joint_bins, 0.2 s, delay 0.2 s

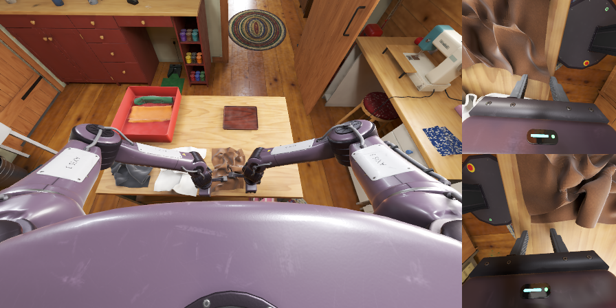R joints 60 17 -124 77 -42 -20 60, 345 -89 13, 4 1 -100, 100 0 4, 45. L joints 59 23 -123 82 -40 -24 59, 326 116 13, 4 0 -100, -100 -1 -4, 46. Torso joints 944. Base. Head 0 63. Camera 94 0 839, 46 0 -89, 0 -100 0

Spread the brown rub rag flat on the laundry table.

128 129 128 129 129 128 127 104 128 129 128 129 129 128 127 107 128 128 128 128 128 128
